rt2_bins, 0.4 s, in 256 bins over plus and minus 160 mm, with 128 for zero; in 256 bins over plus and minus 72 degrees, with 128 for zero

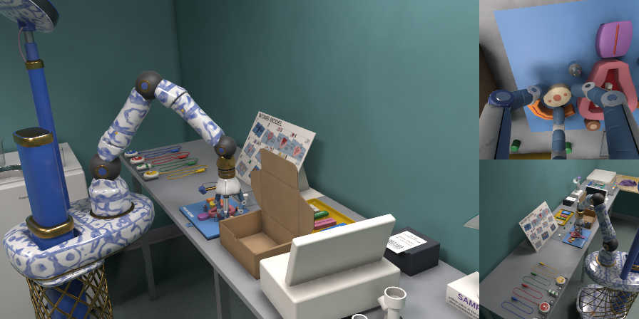R 316 -356 924, -1 0 -100, 78 63 -1, 37, tips 0 -27 146, 23 14 146, -22 12 146. Base. Camera -632 -1475 1657, 63 70 -34, 73 -68 -5

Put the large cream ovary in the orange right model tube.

0 151 143 153 128 127 102 184 128 128 128 128 128 128 128 129 128 128 128 128
